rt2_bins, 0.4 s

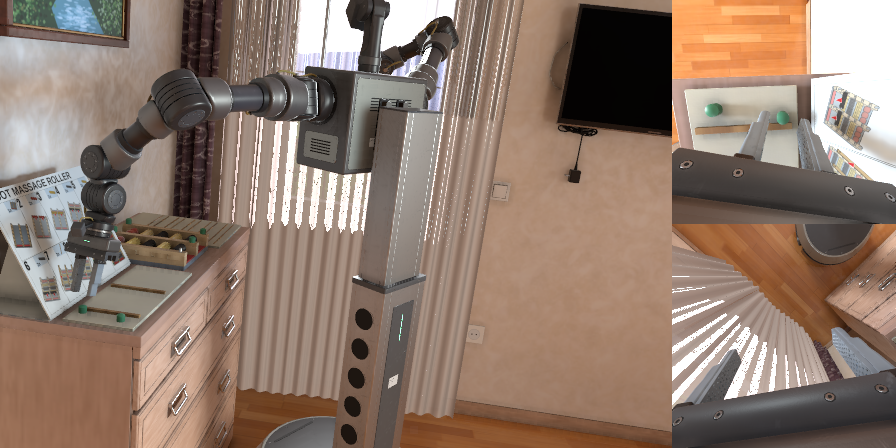R 344 -451 347, 0 0 -100, 0 100 0, 110. L 181 773 64, -9 26 -96, 95 33 0, 34. Base. Camera -1060 1475 601, 60 -76 -24, -76 -64 11

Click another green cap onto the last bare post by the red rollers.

0 128 128 128 128 128 128 0 128 128 101 128 128 128 176 128 128 128
